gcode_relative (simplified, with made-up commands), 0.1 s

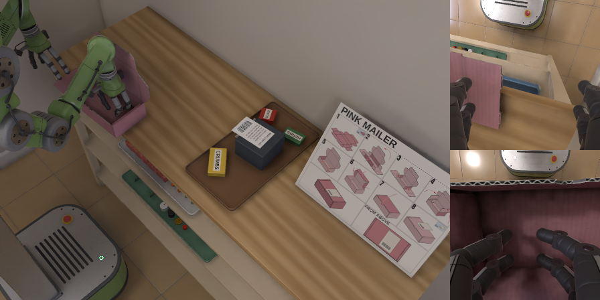R 429 -45 900, -1 -1 -100, -6 100 -1, 28, tips 18 -22 147, 18 22 146, -18 22 146, -18 -22 146. L 371 282 898, 3 -19 -98, -15 97 -20, 126, tips 18 74 147, 18 -74 147, -18 -74 147, -18 74 147. Base. Camera -73 -1092 2110, 42 43 -80, 71 -70 0

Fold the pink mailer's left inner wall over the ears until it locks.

T1 G91 G1 X0.1 Y0.5 Z-9.7 A0.0 B0.0 C0.0 S29.8
T2 G91 G1 X13.7 Y-17.4 Z3.5 A2.8 B0.6 C-2.4 S126.1
